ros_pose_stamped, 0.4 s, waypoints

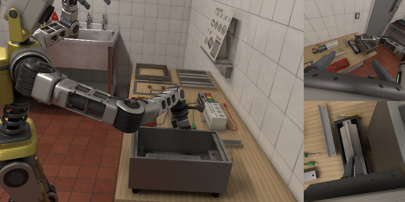R 606 -279 67, 35 -17 -92, -43 -90 0, 6. L 344 133 540, 46 -69 -55, -87 -48 -12, 110. Base. Camera -10 -1084 657, 43 81 -40, 90 -44 8
right_pose: {position: {x: 0.6060, y: -0.2788, z: 0.0673}, orientation: {x: 0.956, y: -0.217, z: 0.194, w: 0.045}}
right_gripper: {position: 0.0056}
left_pose: {position: {x: 0.3436, y: 0.1327, z: 0.5395}, orientation: {x: 0.744, y: -0.474, z: 0.431, w: 0.192}}
left_gripper: {position: 0.1100}
base: {forward: 0.0000, left: 0.0000, turn_left: 0.000}

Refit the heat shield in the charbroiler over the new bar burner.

right_pose: {position: {x: 0.5973, y: -0.2852, z: 0.1658}, orientation: {x: 0.956, y: -0.218, z: 0.193, w: 0.046}}
right_gripper: {position: 0.0000}
left_pose: {position: {x: 0.3439, y: 0.1326, z: 0.5395}, orientation: {x: 0.744, y: -0.474, z: 0.431, w: 0.192}}
base: {forward: 0.0000, left: -0.0001, turn_left: 0.000}
